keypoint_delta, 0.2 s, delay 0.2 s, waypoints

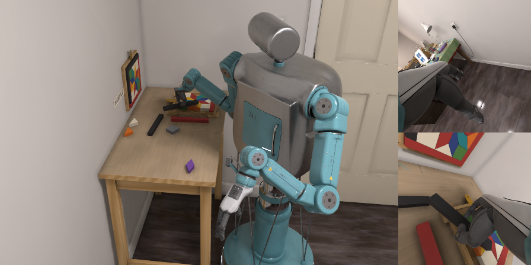R -101 996 1887, -3 100 -2, -43 1 90, 10, tips 18 29 107, 18 63 108, 6 45 62. L 90 904 924, 0 100 0, 56 0 83, 96, tips 15 12 123, 21 -106 124, 4 -106 125. Base. Camera 1052, 0 53 85, 100 0 0

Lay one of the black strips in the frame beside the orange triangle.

R547509510485500510514500496t501513494i502488494m500500500 L499500500502499500502499500 B499500500
